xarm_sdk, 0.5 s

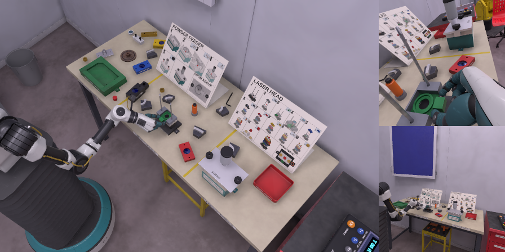R 543 -442 80, 76 -27 -59, -32 -95 2, 15, tips 16 27 124, 15 71 125, 7 44 66, -10 42 59, -22 41 53. Base. Camera -230 -1054 1503, 48 27 -84, 49 -87 0
arm.set_servo_cartesian([543.4, -442.2, 79.9, 177.6, -53.5, -16.9])
arm.set_gripper_position(136)
arm.move_thumb(15.9, 27.0, 123.8)
arm.move_index(15.0, 71.0, 125.0)
arm.move_middle(6.8, 43.8, 66.1)
arm.move_ring(-9.9, 41.8, 59.1)
arm.move_little(-21.6, 40.5, 53.0)
base.move(0.0, 0.0, 0.0)

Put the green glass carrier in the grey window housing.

arm.set_servo_cartesian([539.1, -439.8, 83.3, 177.6, -53.5, -16.9])
arm.set_gripper_position(253)
arm.move_thumb(14.3, 13.5, 124.6)
arm.move_index(15.0, 72.2, 125.1)
arm.move_middle(5.8, 43.7, 73.6)
arm.move_ring(-9.9, 41.5, 63.6)
arm.move_little(-21.6, 39.2, 57.9)
base.move(0.0, -0.1, 0.0)
